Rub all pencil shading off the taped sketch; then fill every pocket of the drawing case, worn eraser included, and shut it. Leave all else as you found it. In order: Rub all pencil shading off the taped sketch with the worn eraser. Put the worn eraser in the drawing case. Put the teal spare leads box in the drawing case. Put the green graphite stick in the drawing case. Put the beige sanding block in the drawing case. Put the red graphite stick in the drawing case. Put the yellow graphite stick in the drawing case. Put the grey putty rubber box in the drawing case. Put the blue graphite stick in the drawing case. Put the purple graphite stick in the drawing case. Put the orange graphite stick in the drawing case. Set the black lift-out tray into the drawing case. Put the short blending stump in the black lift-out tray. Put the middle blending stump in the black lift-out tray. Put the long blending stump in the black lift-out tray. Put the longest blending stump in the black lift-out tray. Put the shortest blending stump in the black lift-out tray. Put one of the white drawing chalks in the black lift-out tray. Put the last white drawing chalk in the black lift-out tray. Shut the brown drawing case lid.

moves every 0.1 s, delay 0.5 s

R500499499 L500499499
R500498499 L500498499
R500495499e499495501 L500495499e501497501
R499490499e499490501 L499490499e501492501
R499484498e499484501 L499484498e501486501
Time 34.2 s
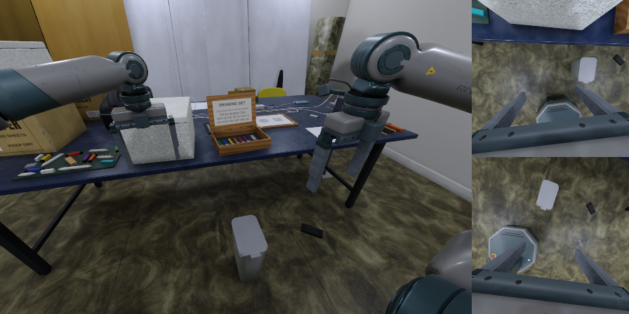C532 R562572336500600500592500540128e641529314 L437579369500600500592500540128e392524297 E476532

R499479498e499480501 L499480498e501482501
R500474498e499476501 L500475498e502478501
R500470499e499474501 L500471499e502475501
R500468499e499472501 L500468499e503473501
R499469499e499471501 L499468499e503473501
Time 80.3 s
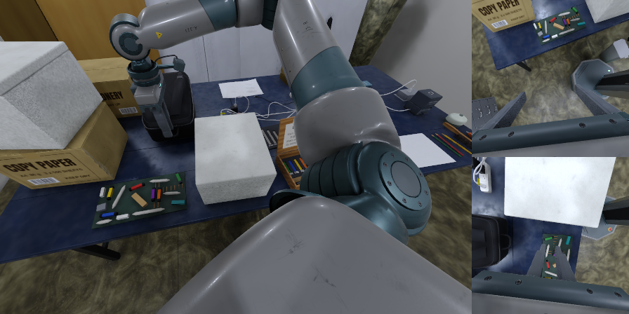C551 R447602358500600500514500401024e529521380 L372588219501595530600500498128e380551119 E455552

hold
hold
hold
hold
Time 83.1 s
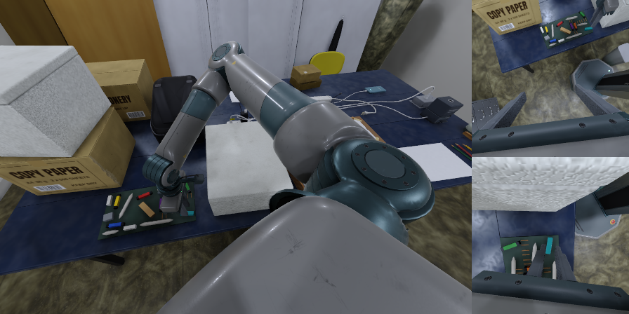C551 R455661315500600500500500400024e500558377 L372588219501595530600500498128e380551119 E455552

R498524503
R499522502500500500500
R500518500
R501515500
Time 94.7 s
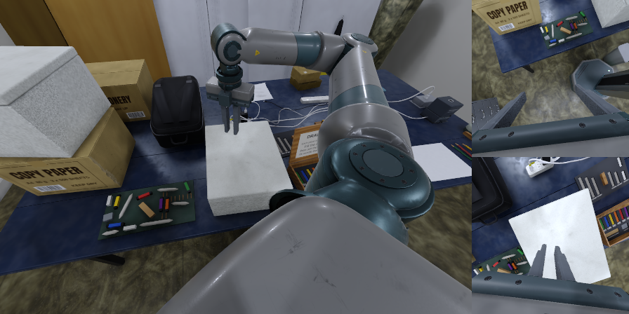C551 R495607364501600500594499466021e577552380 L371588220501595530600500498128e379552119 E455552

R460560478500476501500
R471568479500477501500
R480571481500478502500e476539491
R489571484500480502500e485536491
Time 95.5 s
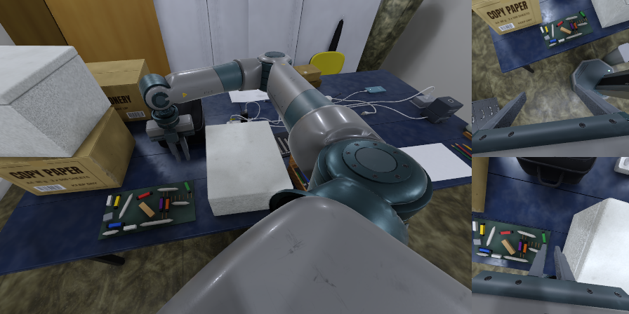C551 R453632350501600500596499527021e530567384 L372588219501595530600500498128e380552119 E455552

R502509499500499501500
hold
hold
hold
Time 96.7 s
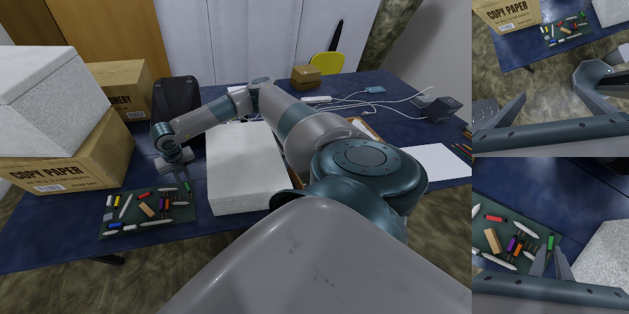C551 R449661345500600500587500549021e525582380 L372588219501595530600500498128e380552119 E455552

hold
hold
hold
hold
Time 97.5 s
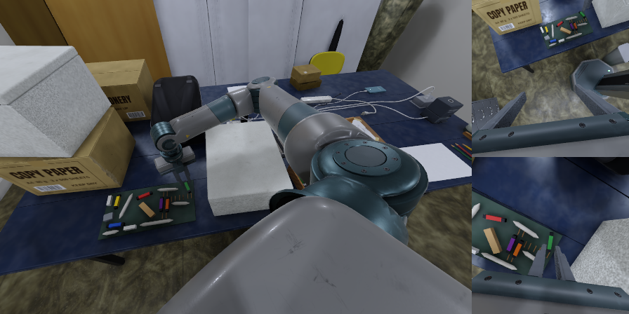C551 R449661345500600500587500549021e526582381 L372588219501595530600500498128e380552119 E455552

R499521502
R500518501
R501516500
R501510500
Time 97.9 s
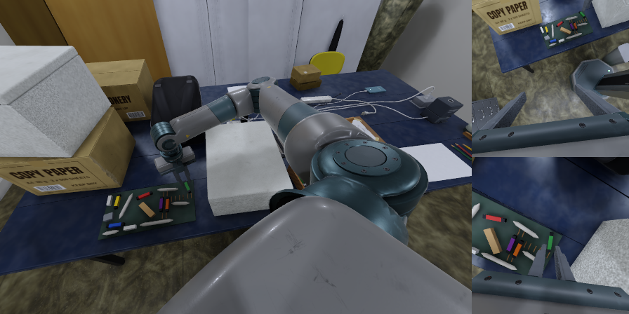C551 R449662345500600500587500549021e526582380 L372588219501595530600500498128e380552119 E455552

R501505501501500500488
hold
hold
hold
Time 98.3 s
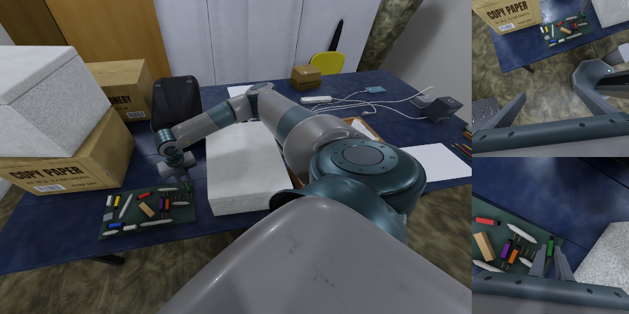C551 R449670346500600500588500548021e525586379 L372588219501595530600500498128e380552119 E455552

R501499500
R501491500
R501480500
R500461501500501501500
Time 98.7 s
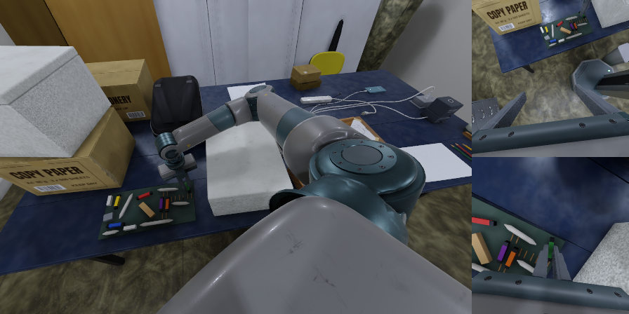C551 R448673346500600501588499548012e525588378 L372588219501595530600500498128e379552119 E455552

R499445502
R502431504500502500500
R506424506500502500500
R516421509499503500500
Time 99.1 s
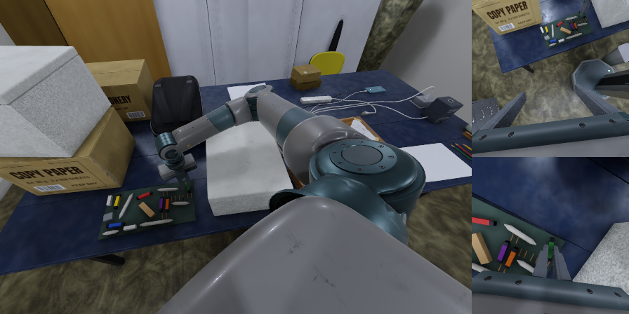C551 R448672346501600501588499548012e525588378 L372588219501595530600500498128e379552119 E455552

R525423511
R536427513500503499500e532457509
R545432514500503499500e542459507
R555440514e554464504
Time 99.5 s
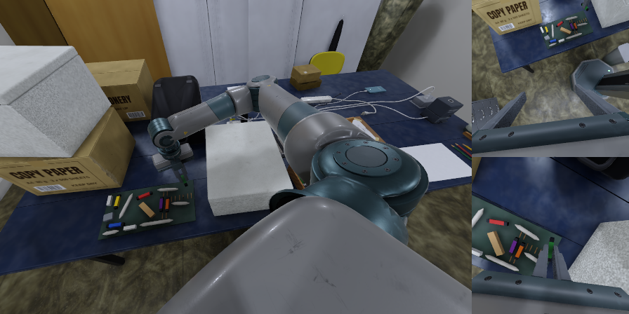C551 R448655347500600501588500547012e525579381 L372588219501595530600500498128e380552119 E455552

R563448514499503499500
R570457515
R575465515500503499500
R579475514500503499500
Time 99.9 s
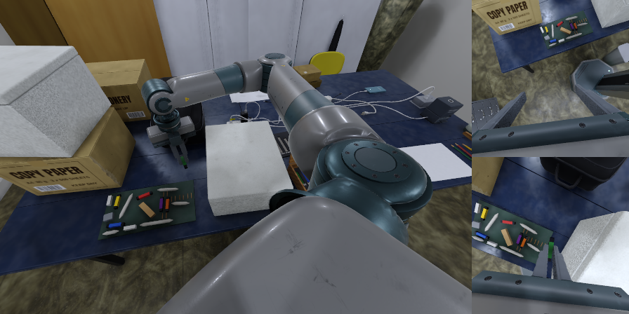C551 R455628350499600501590500544012e533564385 L372588219501595530600500498128e380552119 E455552

R581483513500503499500
R583492512499503499500
R584499510499503499500
R583507509500503499500
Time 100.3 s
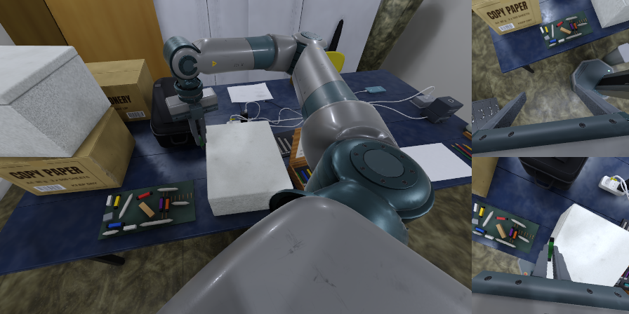C551 R476608355499600501591500541012e555553385 L372588219501595530600500498128e379552119 E455552

R582514507500503499500
R580521505500503499500
R578528504500503500500e571499428
R574535501500503500500e560499427
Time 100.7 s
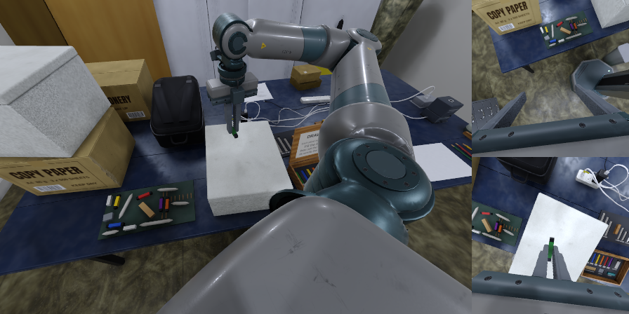C551 R503601360499600501592500538012e585550376 L371588219501595530600500498128e379552119 E455552

R570542499e551498428
R565549497500503499500e539494436
R559556495501503499500e530494443 Le500498501
R551562493501503499500e520496457
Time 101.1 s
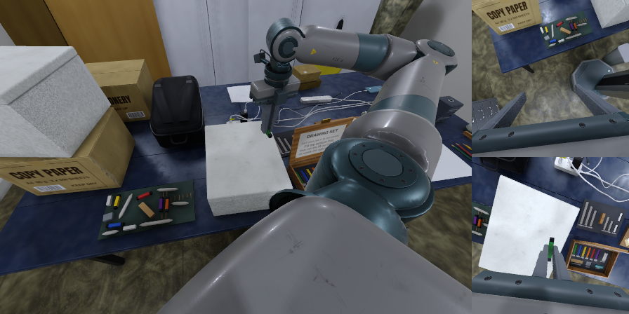C551 R532606363500600500594500535012e616550355 L371588220501595530600500498128e379552120 E455552

R542567490501502500500e513497470 Le501497500
R531569489500502500500e506499487
R521566490501502500500e500502501
R512555492e496505510
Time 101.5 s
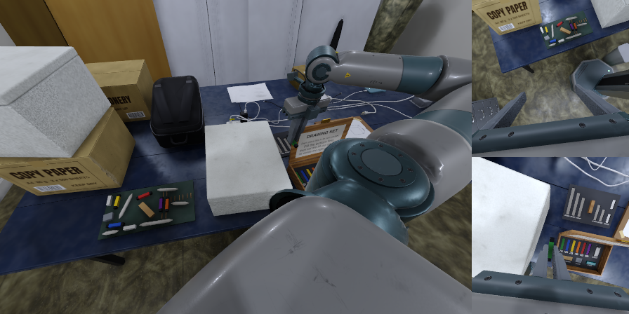C551 R557620363499600500595501532012e635549330 L371588220501595530600500498128e378552120 E455552

R505540494500501500500e495507512
R502522497500501500500
hold
R500501499
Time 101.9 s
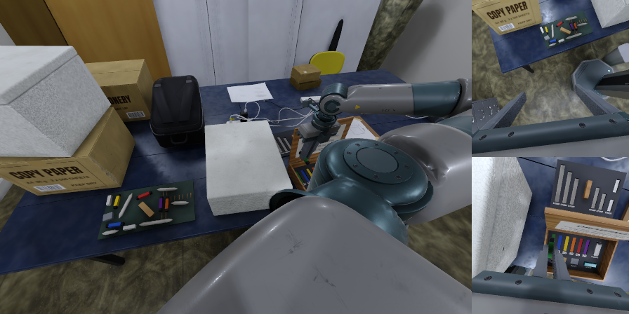C551 R573644361500600500596500529012e641548318 L371588220501595530600500498128e378551120 E455552

hold
hold
hold
hold
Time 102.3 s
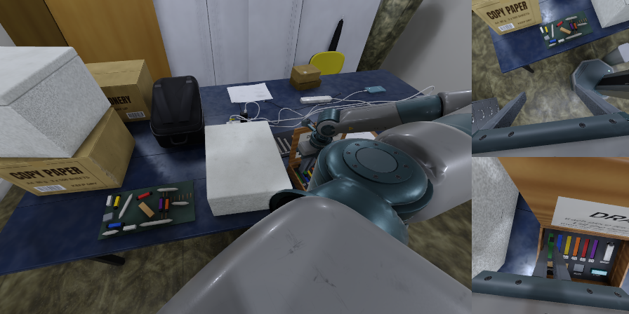C551 R576660358500600500596500527012e639550321 L371588220501595530600500498128e379551120 E455552

hold
hold
hold
hold
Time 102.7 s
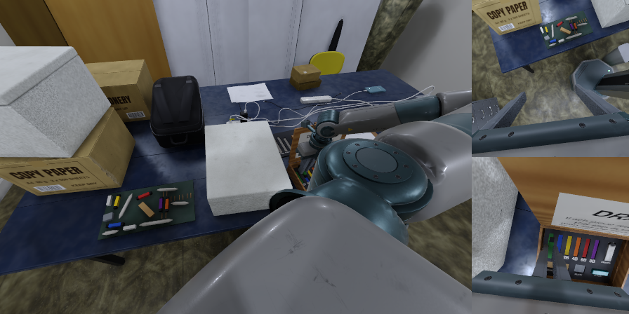C551 R576661358500600500596500527012e639550321 L371588220501595530600500498128e379551120 E455552

R499511499
R499522499
R499526500
R500523500
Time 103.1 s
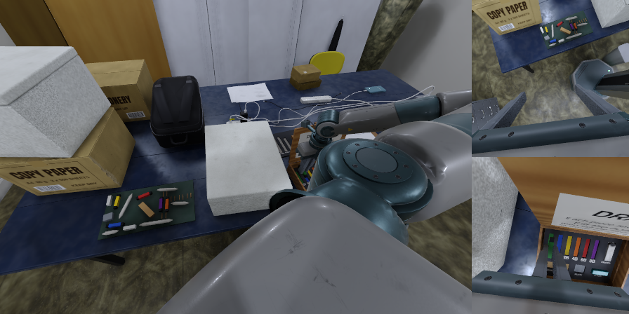C551 R576661358500600500596500527012e639550321 L371588220501595530600500498128e379551120 E455552

R500518500e496506511
R501515499
R501509499
hold
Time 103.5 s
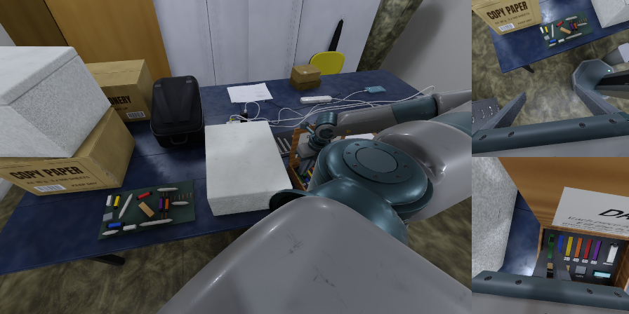C551 R576664358500600500596500527012e638551324 L371588220501595530600500498128e378551120 E455552

hold
hold
R500499499500500500506
hold
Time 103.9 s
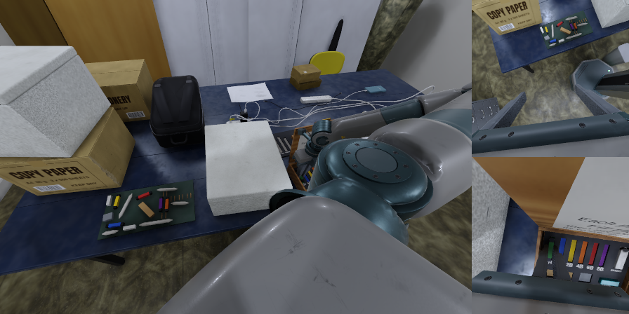C551 R576671358500600500596500527012e636552328 L371588220501595530600500498128e378551120 E455552

R500498500
R501491500
R501481500
R499464501e510494479
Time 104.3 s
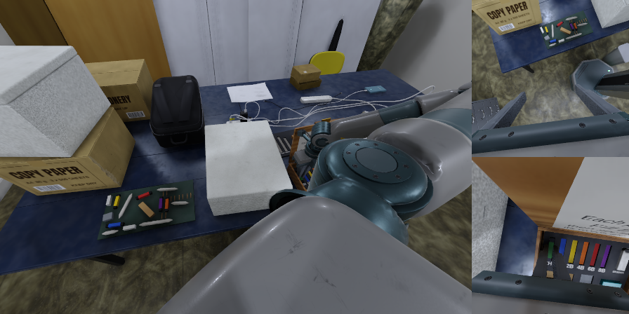C551 R576673358500600500596500527012e636552329 L371588220501595530600500498128e378551120 E455552

R497449503500499500500e511492476 Le499499500
R491436508500497500500e509493479
R486429511500495500513e505493488 Le500500501
R478427513500494500500e500496501 Le500501500
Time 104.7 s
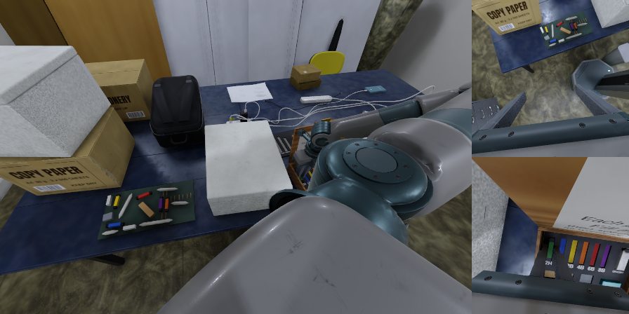C551 R576672358500600500596500527018e636552329 L371588220501595530600500498128e378551120 E455552

R471428512500493500500e493499513
R462432511500493500500e486502528
R454437508500493500500e478505541
R445444505500493500500
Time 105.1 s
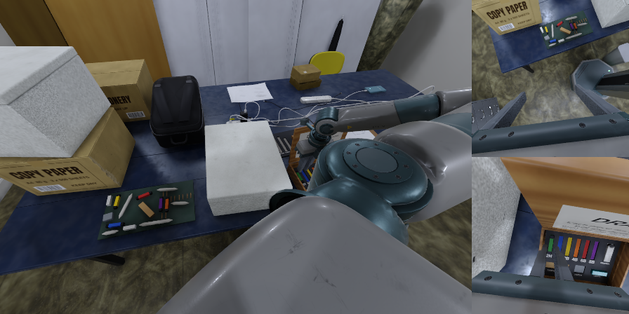C551 R574656360500600500596500528018e639550321 L371588220501595530600500498128e378552120 E455552

R438451501499493500500
R432460497499493500500
R428468493499493500500
R425477489500492500500
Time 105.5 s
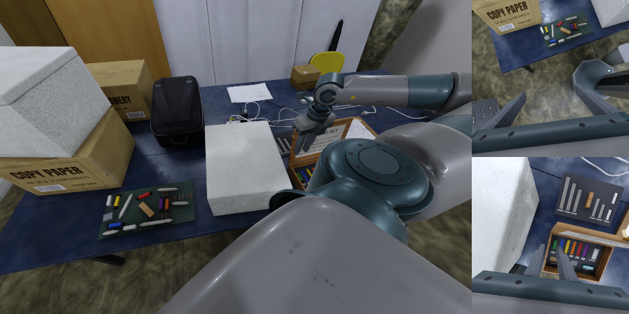C551 R565631364500600501593500535031e638549324 L371588220501595530600500498128e378552120 E455552

R423485485500492500500
R423493482500493500500
R424500479500493500500e414500551
R425506478500493501500
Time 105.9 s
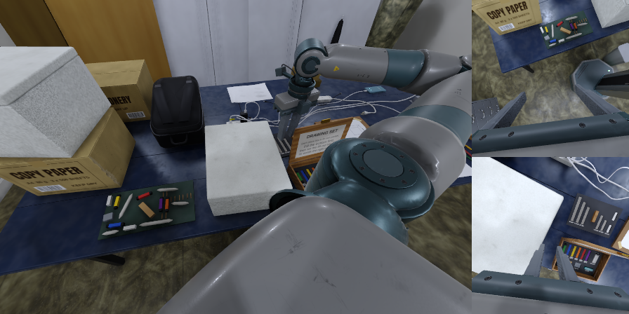C551 R544613365500600500590500543031e626551344 L371588220501595530600500498128e378552120 E455552

R426510476500493501500
R427515475499493501500
R428520474500493501500e413510521
R430524473500493501500 Le500498501
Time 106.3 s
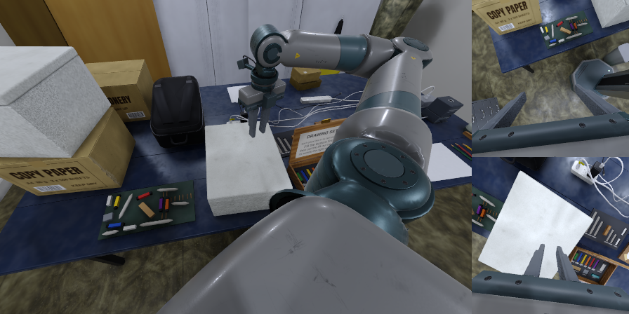C551 R517607361501600501586499551031e600551368 L371588220501595530600500498128e379552120 E455552

R431526473500493501500
R433529472500493501500
R435533472500494501500
R437536472500494501500
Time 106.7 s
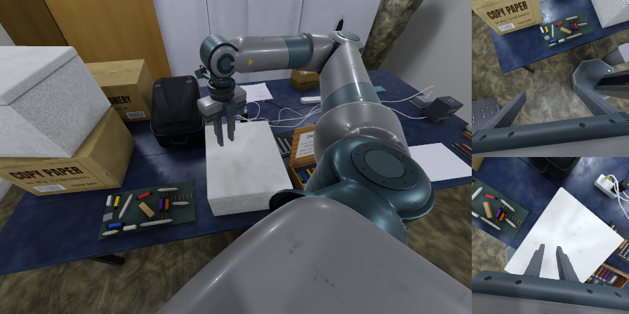C551 R490610353501600500581499558031e569552382 L371588220501595530600500498128e379552120 E455552

R438538472500494501500
R439540472500494502500
R441542472500494502500
R443544473500494502500
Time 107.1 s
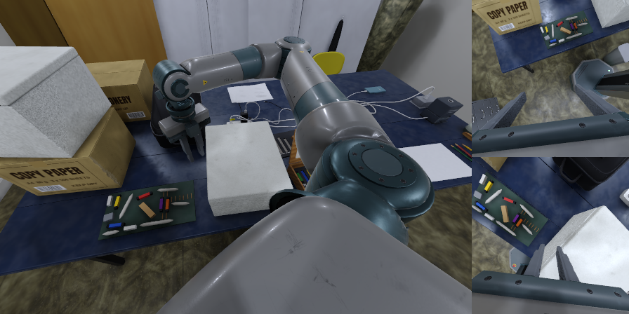C551 R465620344501600500576499565031e538557386 L371589219501595530600500498128e379552119 E455552

R445546474500494501500
R450548475500494501500
R456546478500495501500
R468540484500496502500
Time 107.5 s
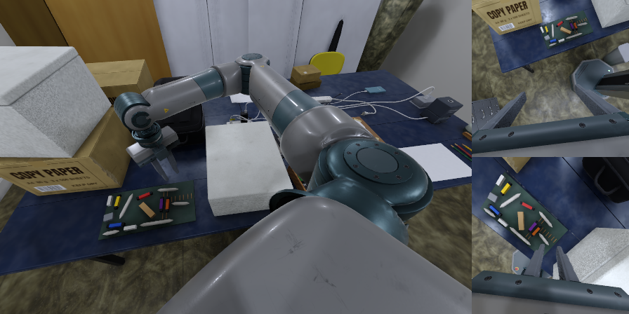C551 R443633334502600500571499571031e512566381 L372589219501595530600500498128e380552119 E455552

R479531490501497502500
R491519496
R498509499500499501500
R500501501
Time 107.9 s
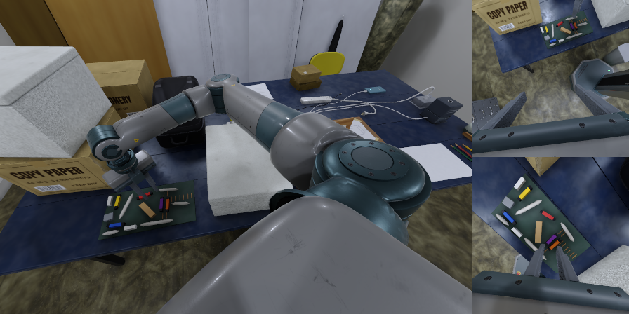C551 R422649324501600500565499576031e492577371 L372589219501595530600500498128e380552119 E455552

hold
R501499501
hold
hold
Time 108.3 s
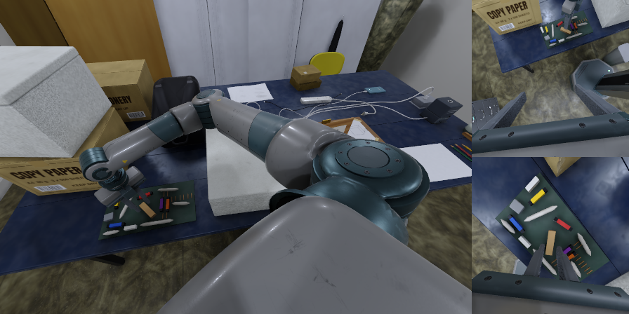C551 R413662319501600500562499578031e484583364 L372589220501595530600500498128e380552120 E455552

hold
hold
hold
R502499500
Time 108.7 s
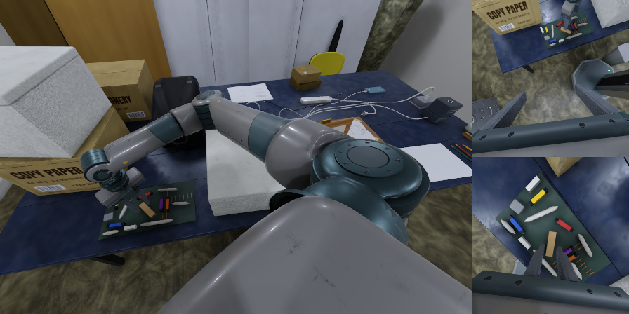C551 R413662319500600500562500579031e484584364 L372589220501595530600500498128e380552120 E455552

hold
hold
hold
hold
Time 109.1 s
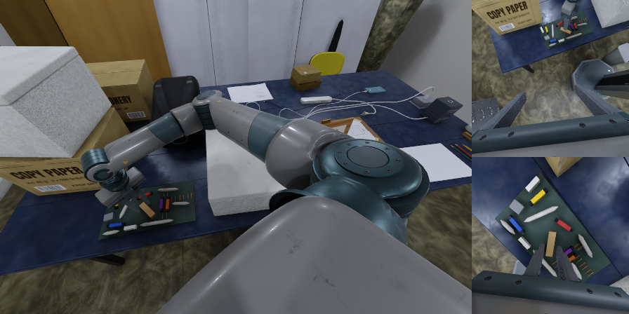C551 R413662319500600500562500579031e485584364 L372589220501595530600500498128e380552120 E455552

hold
hold
R501509501
R501518501
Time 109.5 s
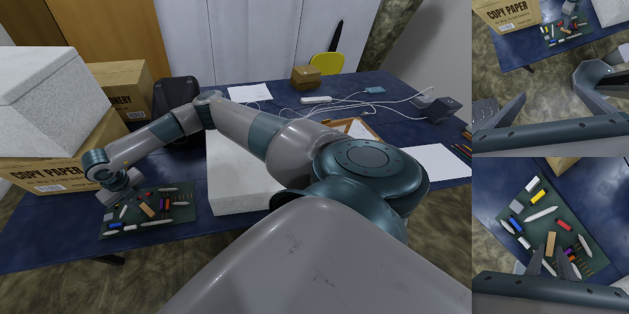C551 R413662319500600500562500579031e485584364 L372589220501595530600500498128e380552120 E455552

R501523501
R501520500
R501517501
R502514500
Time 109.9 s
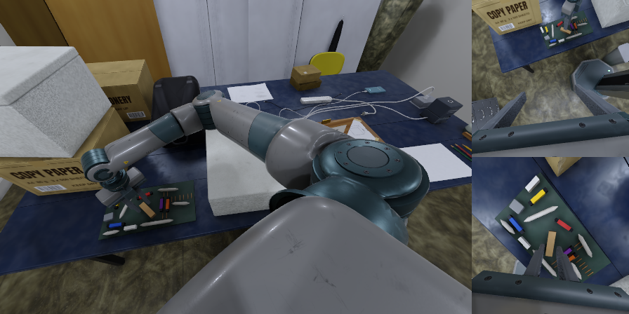C551 R413662319500600500562500579031e485584364 L372589220501595530600500498128e380552120 E455552

R502510500
hold
hold
hold
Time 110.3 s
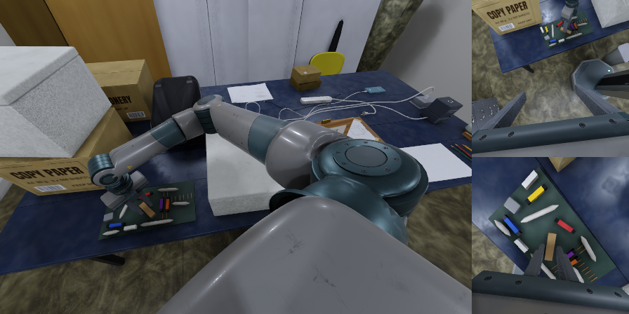C551 R413669320500600500562500579031e485587363 L372589220501595530600500498128e380552120 E455552

R501499500500500501488
hold
hold
hold
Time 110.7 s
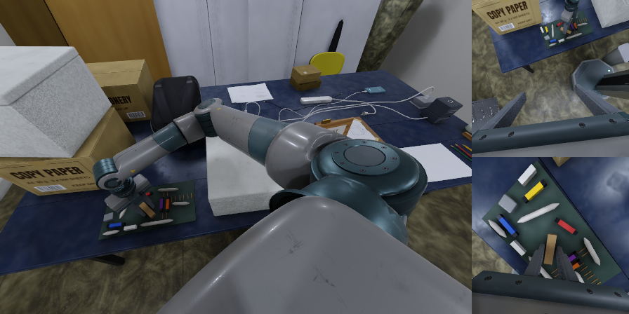C551 R413673320500600500562500579031e485590362 L372589220501595530600500498128e380552120 E455552

hold
hold
R501491500
R502481501501502499500
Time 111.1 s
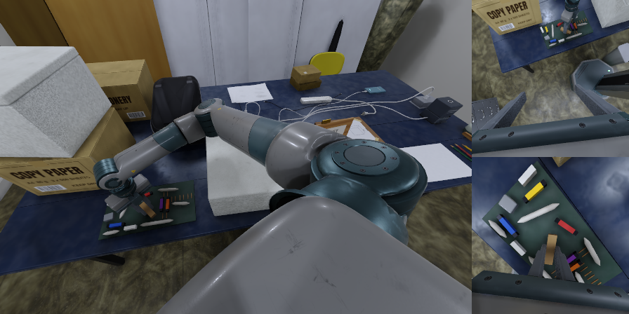C551 R413673320500600500562500579021e486590362 L372589220501595530600500498128e380552120 E455552

R507465504501507499500
R516453508500513500500
R528445516500518500500
R539442522500521500500
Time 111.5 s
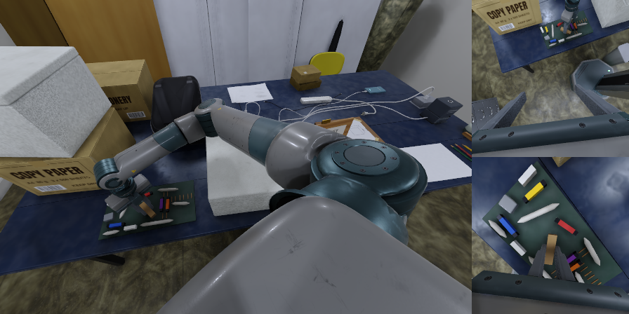C551 R413673320500600500562500579022e486590362 L372589220501595530600500498128e380552120 E455552

R547443526500522500500
R552446528499523500500
R555450528499524499500
R558452529500524499500
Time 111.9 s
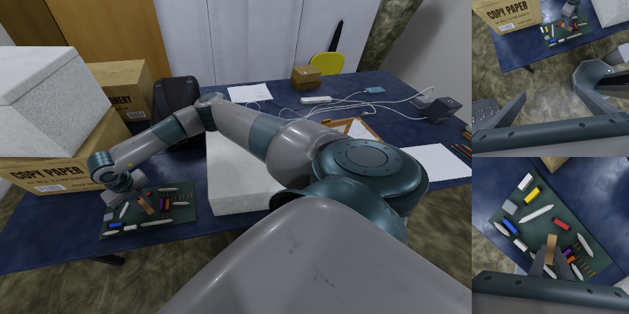C551 R415663321500600501567499574022e487584365 L372589220501595530600500498128e380552120 E455552

R560456529500524499500
R562458529500525499500
R565463529500526499500
R567465528500526499500
